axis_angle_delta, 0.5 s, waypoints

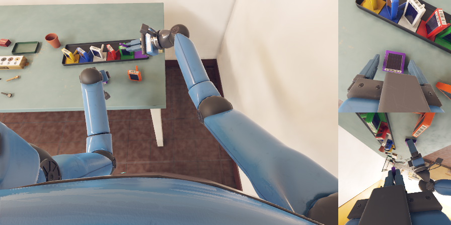R 643 255 195, 5 91 -41, -84 -18 -51, 9. L 583 433 29, 55 34 -77, 52 -85 0, 82. Camera 93 10 733, 45 7 -89, 15 -99 0

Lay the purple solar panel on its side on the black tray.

right position: 0.0 0.0 0.0; gripper: 0.0
left position: 0.3 0.1 -0.8; rotation: -0.44 -0.29 -0.85 0.5; gripper: 4.9
